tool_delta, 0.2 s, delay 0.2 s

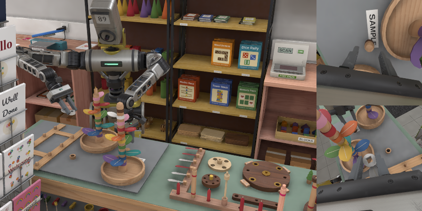R -408 739 1536, 58 69 -44, -60 0 -80, 30. L -142 858 1442, 0 100 0, -62 0 -79, 50. Base. Camera 1800, 0 42 91, 100 0 0

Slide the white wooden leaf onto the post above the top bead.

R577463456501500498470 L500500500 B500500500
